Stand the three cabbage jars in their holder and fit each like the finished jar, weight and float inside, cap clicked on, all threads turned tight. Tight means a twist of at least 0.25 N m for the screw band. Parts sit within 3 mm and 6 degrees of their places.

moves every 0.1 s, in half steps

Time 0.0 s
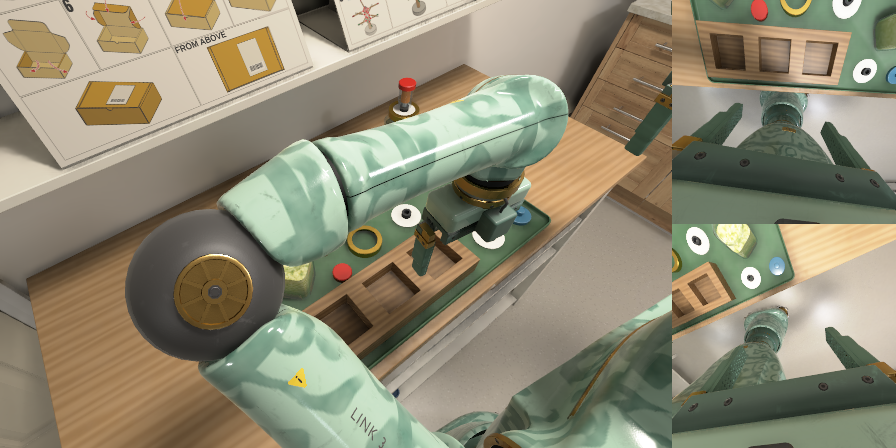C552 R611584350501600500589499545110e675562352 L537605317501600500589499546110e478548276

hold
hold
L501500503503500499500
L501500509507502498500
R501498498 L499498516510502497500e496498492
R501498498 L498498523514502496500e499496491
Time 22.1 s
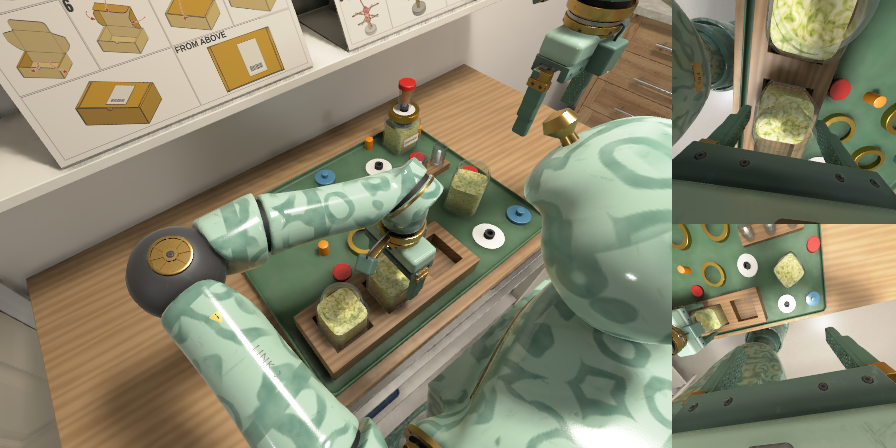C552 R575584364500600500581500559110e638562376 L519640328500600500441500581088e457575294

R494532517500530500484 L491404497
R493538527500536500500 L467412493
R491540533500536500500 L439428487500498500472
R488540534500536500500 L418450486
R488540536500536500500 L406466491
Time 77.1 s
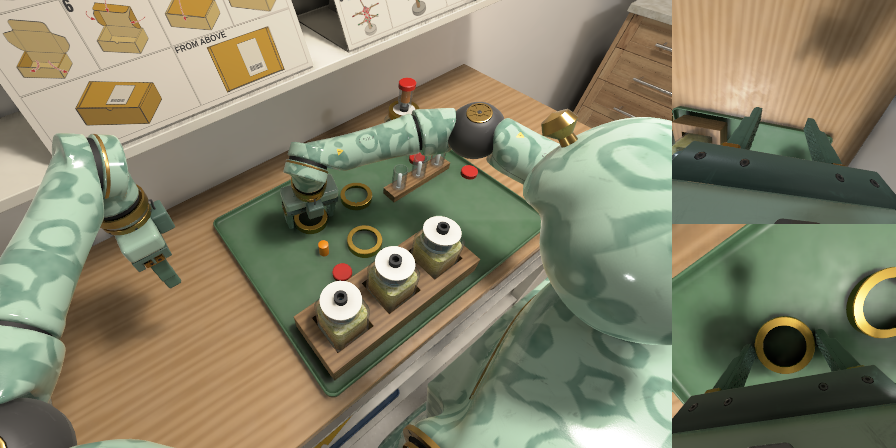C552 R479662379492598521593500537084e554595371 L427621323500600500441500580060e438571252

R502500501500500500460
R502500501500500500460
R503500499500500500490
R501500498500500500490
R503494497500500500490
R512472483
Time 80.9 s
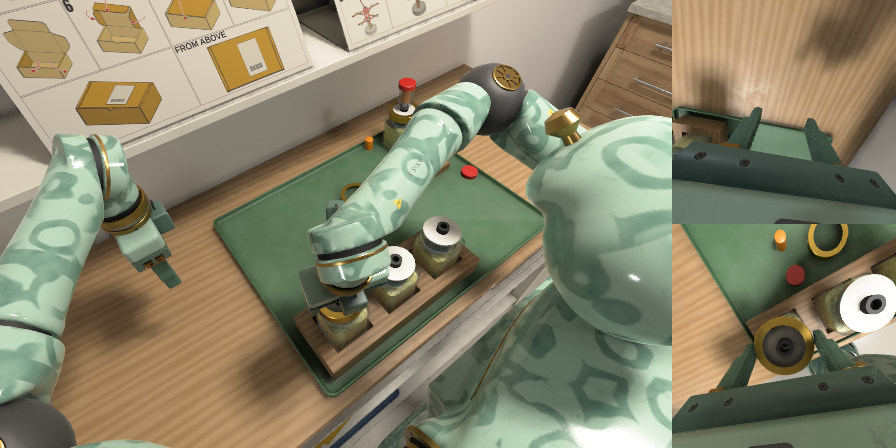C552 R496632313493598521593499537089e548571356 L427621322500600500441500580060e438571252

R500504500499500502500
hold
R501498498497500501500
R503498499489500496500e503516516
R503496499479500493500
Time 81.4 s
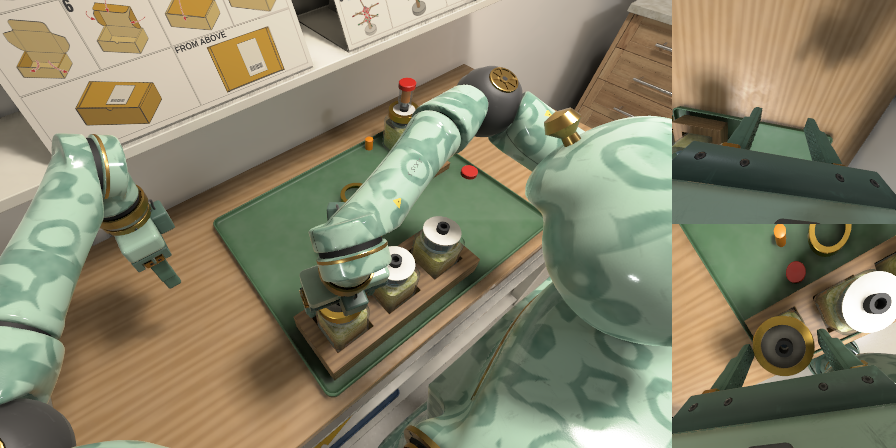C552 R496632313492598519593500537089e548573358 L427621322500600500441500580060e438571252

R501498498474500491500
R501498498474500489500
R501500498484500492500
hold
hold
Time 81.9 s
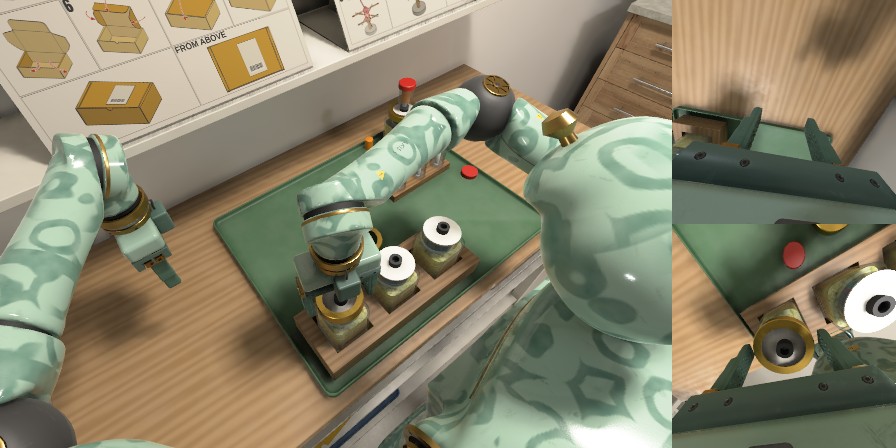C552 R496632313500600500593500537089e550578362 L426621323500600500441500580060e438571252

R503498499500500500460
R502500501500500500460
R500500500502500501460
R500500500502500501490
R500500500500506500490
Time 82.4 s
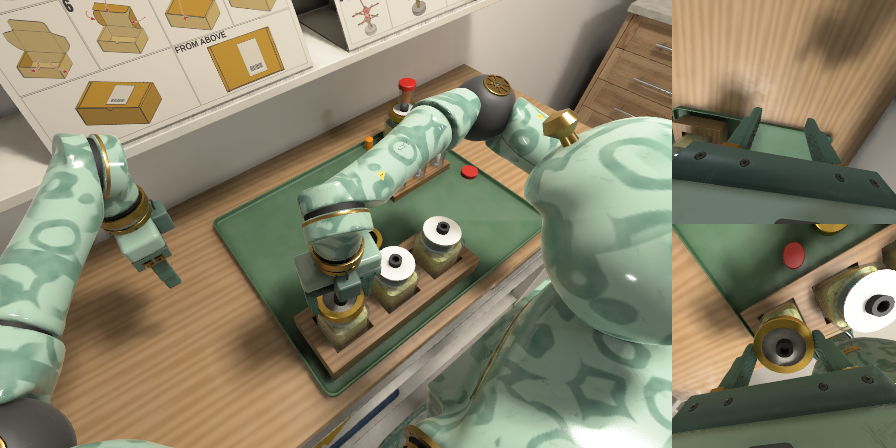C552 R497632313500600500593500537076e550578362 L427621322500600500441500580060e438571252

R500500500500542500490
R501500498500580500500e497518503
R503500499500598500500
R501502498500600500500
R501502498500600500500
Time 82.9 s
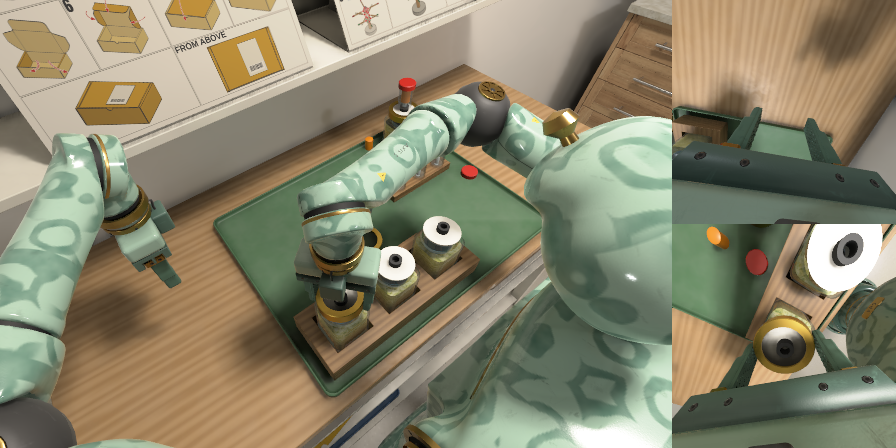C552 R497632313500600500598500479076e549581362 L427621323500600500441500580060e438571252

R501502498500600500500e495528502
R501502498500600500500
R500502500500600500500
R500502500500600500500
R500502500502602501500
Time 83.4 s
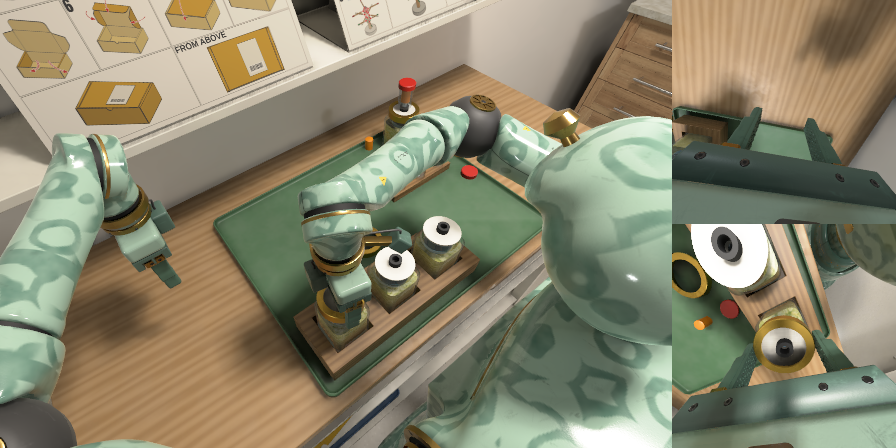C552 R497632313500600500540500408076e548587363 L427621322500600500441500580060e438571252

R500502500502600501500e494528498
R500500500500600500500
R500500500500600500500
R502500501500600500500
R500500500500600500500
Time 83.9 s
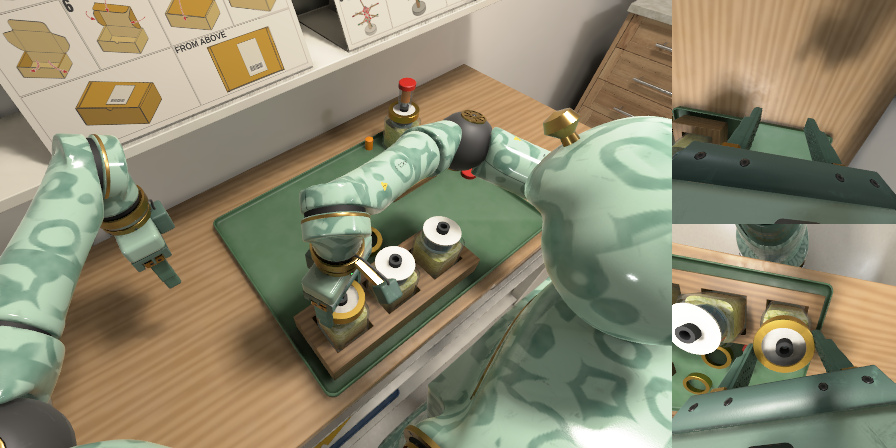C552 R497632312500600500441500419076e547594362 L427621322500600500441500580060e438571252

R500500500501600498500e497510497
R500502500501600498500e500500500
R499502502502598501500
R499500502502600501500e500504500
R499502502500602500500e501498503
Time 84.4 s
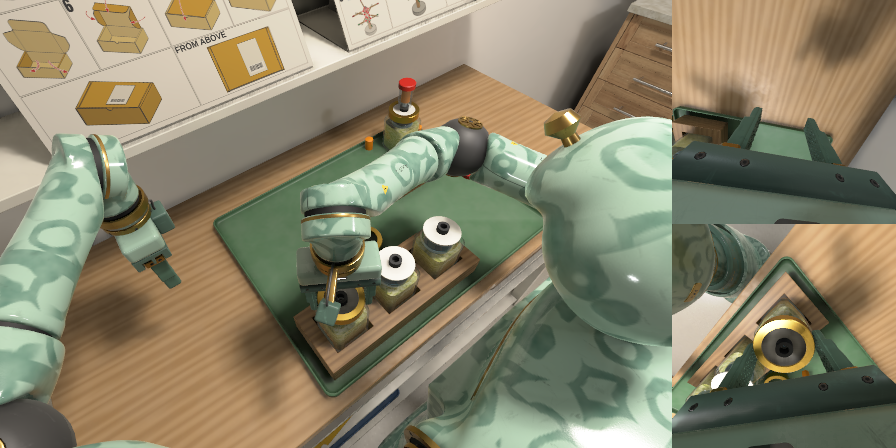C552 R497633312500600500400500500076e546596362 L427621322500600500441500580060e438571252

R499502502500600500500e503496503
R499502502500602500500
R501502503502602501500e500506500
R501502503502592501513
R499502502500558500500
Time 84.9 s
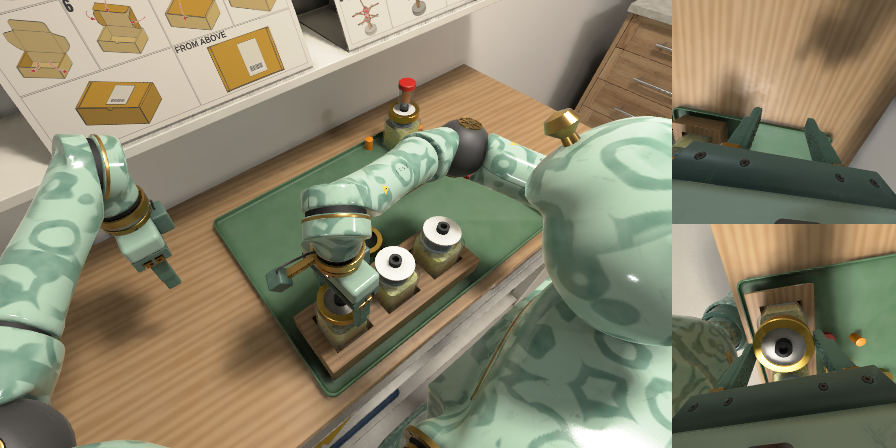C552 R497633312500600500434500575078e546597362 L427621322500600500441500580060e438571252

R500500500500520500500
hold
R503498499500492500500
R503500499500456500500
R500500500500416500500
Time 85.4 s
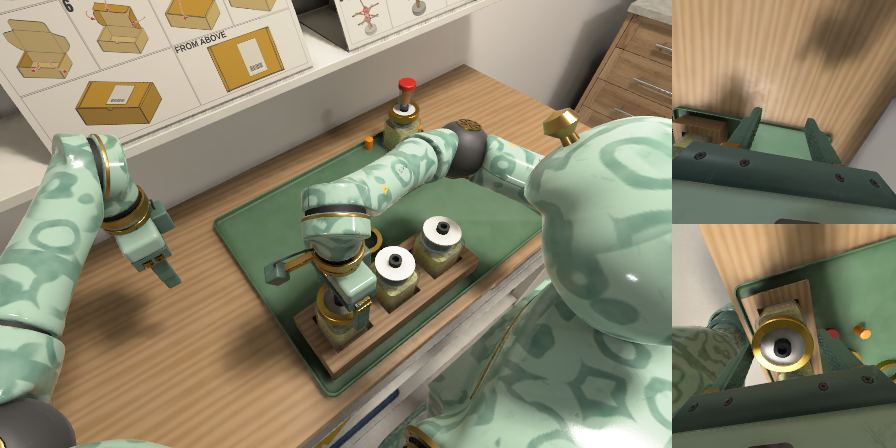C552 R497633312500600499443500582089e546596362 L427621322500600500441500580060e438571252

R501498498500400500500
R501498498499398502500
R500498500499396502500
R502500501500396500500
R503498499500396500500
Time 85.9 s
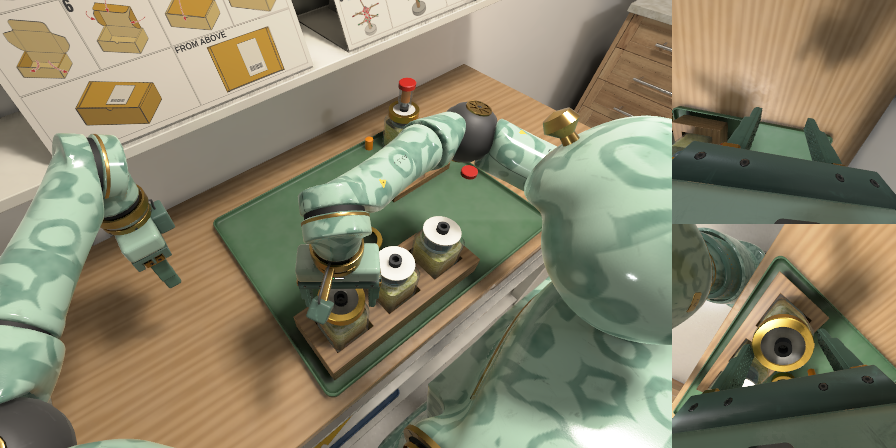C552 R497633313500600500400500501089e548588363 L427621323500600500441500580060e438571252

R501498498499398502500
R501498498499396502500
R500498500499396502500
R500500500500396500500
R502500501502396501500e503488499
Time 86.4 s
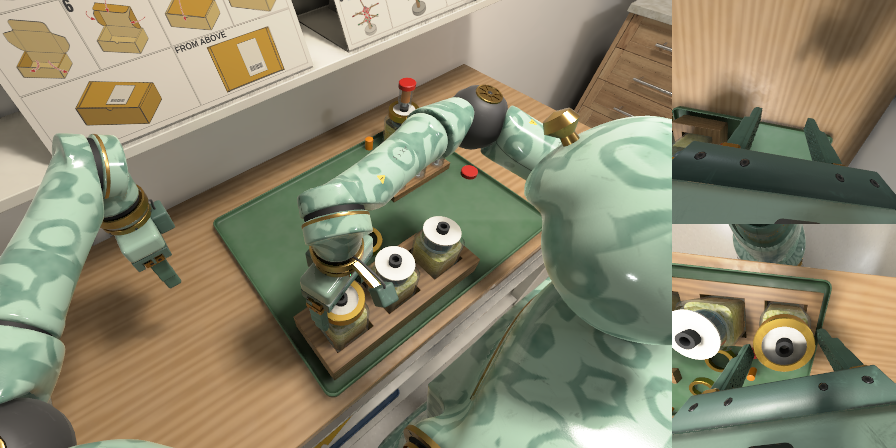C552 R497633312500600500443500418089e549581362 L427621323500600500441500580060e438571252

R503498499501396503500
R501498498499404502500
R500500500500440500500
R500500500500480500500
hold
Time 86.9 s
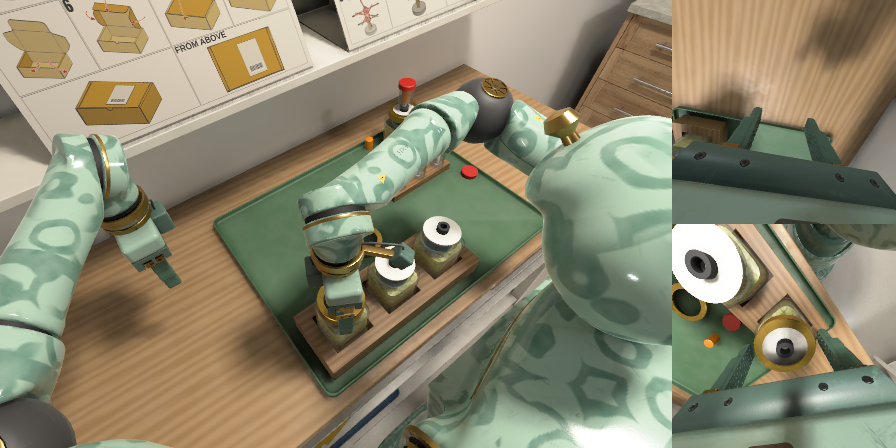C552 R497633312500600500516500401089e549579362 L426621323500600500441500580060e438571252

hold
R503498499500458500500
R503498499500412500500
R500498500500398500500
R500498500500398500500
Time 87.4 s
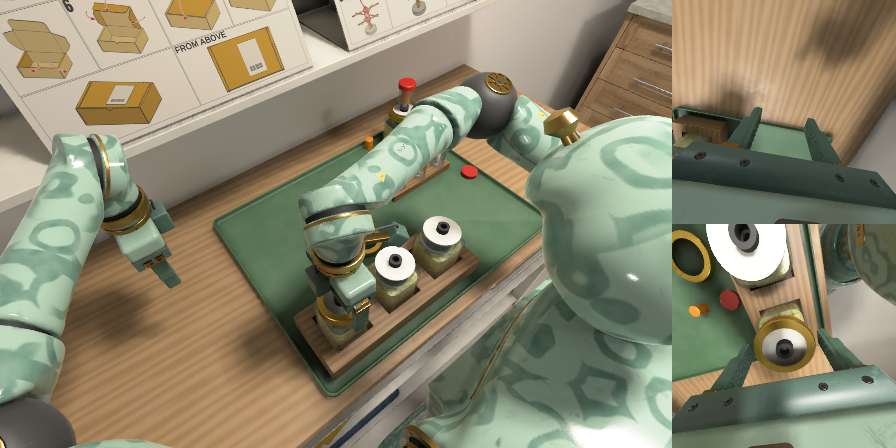C552 R497633312500600500562500422089e550576361 L427621323500600500441500580060e438571252

R501500498500394500500
R501500498499396502500
R500498500500396500500
R500498500500396500500e501494498
R501498498500396500500
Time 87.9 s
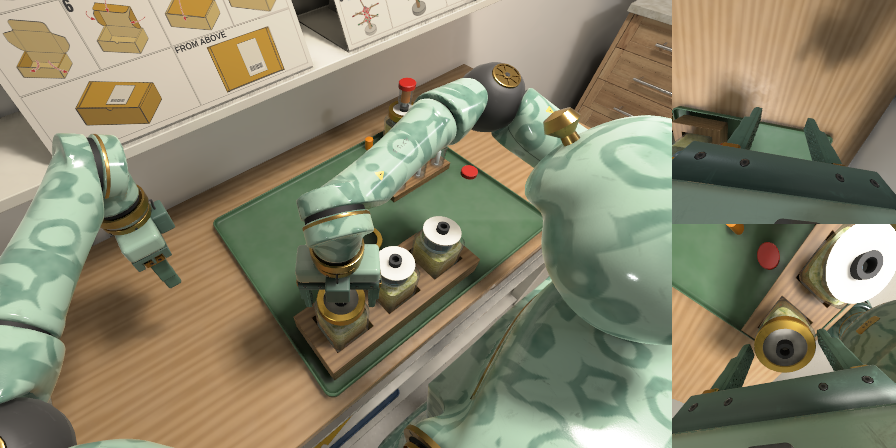C552 R497633313500600500600500499089e551573360 L427621323500600500441500580060e438571252

R503500499500396500500
R503498499499396502500
R502498501500398500500
R500500500500396500500
R501500498500404500500
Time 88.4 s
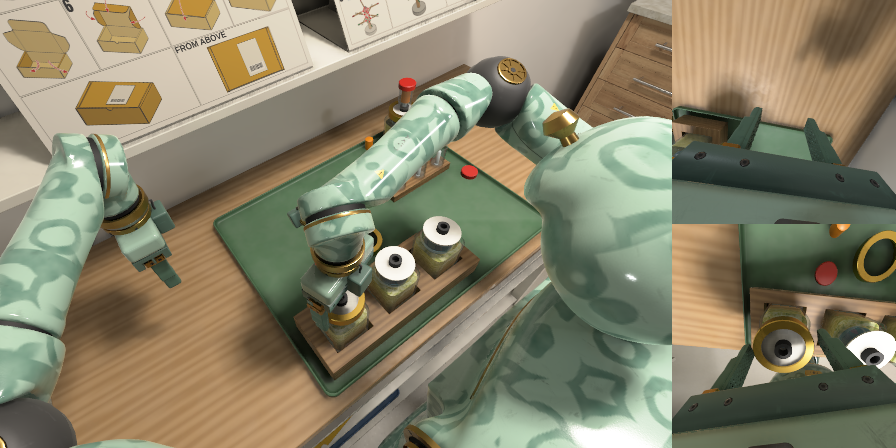C552 R497633312500600500548500588089e551570360 L427621323500600500441500580060e438571252

R501498498500440500500
R500498500500480500500
hold
R502500501500500500460
R503500499500500500460
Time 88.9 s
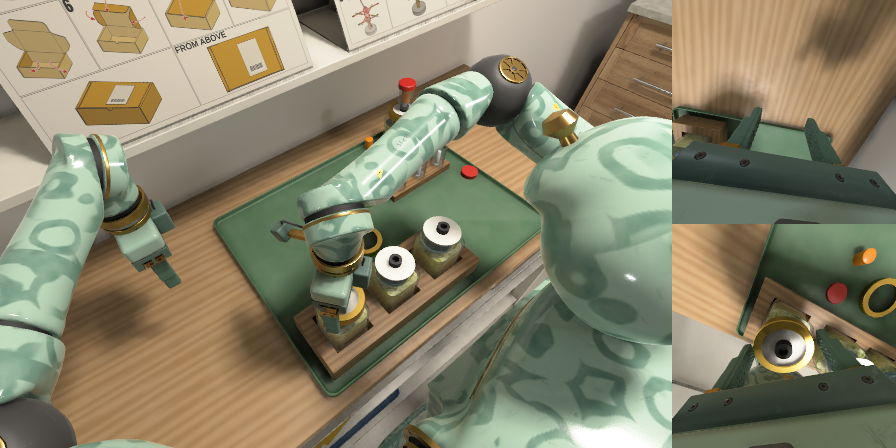C552 R497633313500600500523500597086e551569359 L426621323500600500441500580060e438571252

R503500499500500500460
R500500500500500500490
R500500500500508500490
R502500501500546500490
R502500501500586500500e500510506
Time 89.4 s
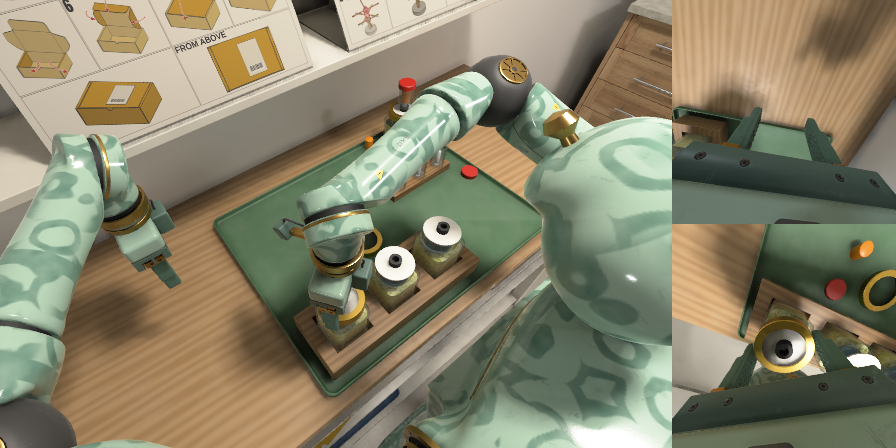C552 R497633312500600500530500596075e551569359 L427621322500600500441500580060e438571252

R502500501500604500500
R502500501500608500500
R501500498500608500500
R501500498500610500500e496514505
R501500498500608500500
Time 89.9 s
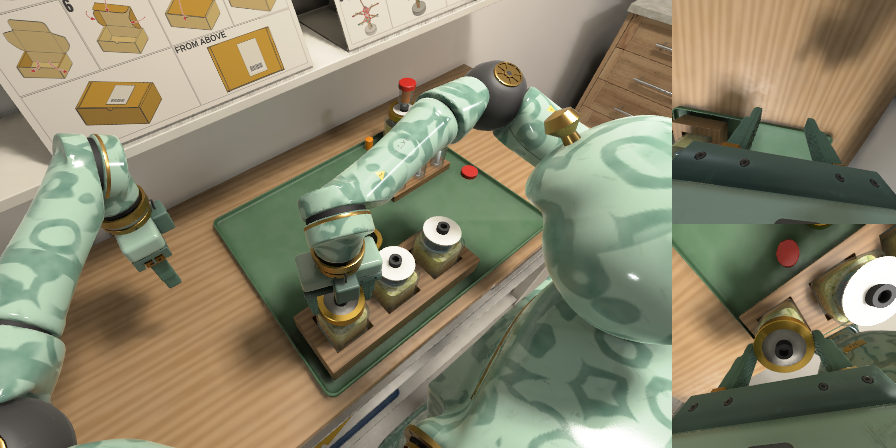C552 R497633313500600500598500518075e551572360 L427621323500600500441500580060e438571252

R500500500500608500500
R500500500500608500500
R500500500500608500500
R500500500500610500500e496520505
R500500500500610500500
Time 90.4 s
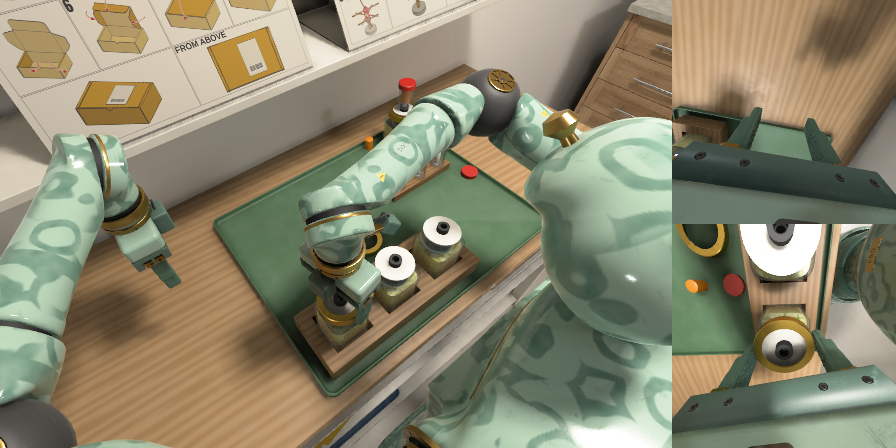C552 R497633312500600500575500433075e550576361 L427621322500600500441500580060e438571252

R500500500500608500500
R500500500500608500500
R498500499500608500500
R499500502500608500500e495524502
R499500502500608500500
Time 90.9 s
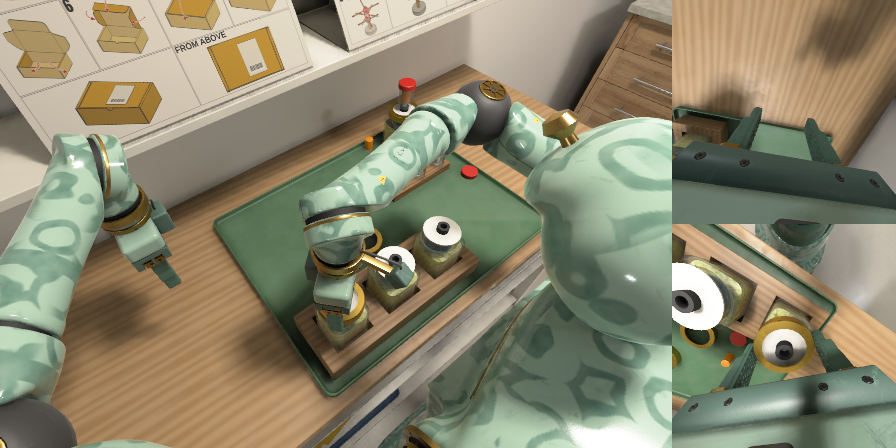C552 R497633312500600500482500402075e549581362 L427621322500600500441500580060e438571252

R499500502500604500500
R500500500500574500500
R500500500500538500500
R499500502500514500500
hold
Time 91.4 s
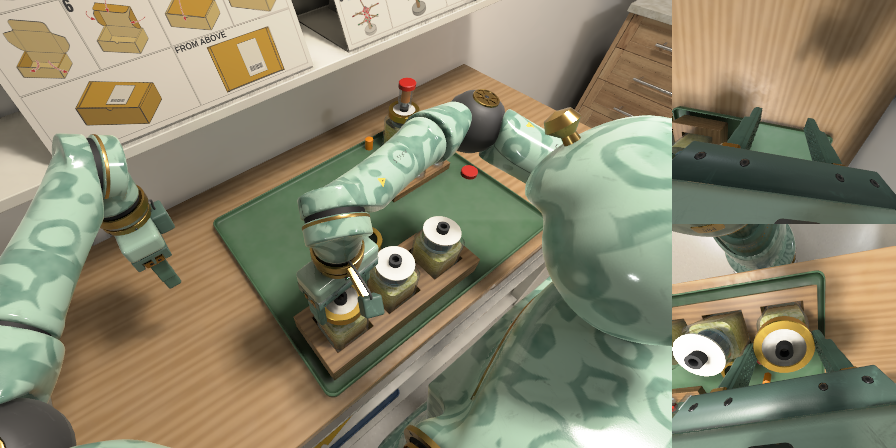C552 R497633312501600500425500434075e548584362 L427621322500600500441500580060e438571252

hold
R500500500501512503500
R500500500501520503500
R499500502500514500500
R499500502
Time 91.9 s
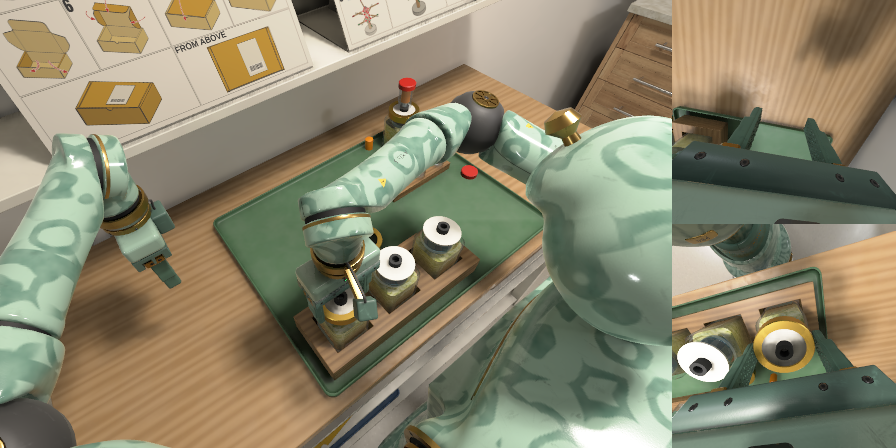C552 R497633312501600500418500442075e548584362 L427621322500600500441500580060e438571252

hold
hold
R500500500502544501500
R500500500500588500500
R499500502500604500500
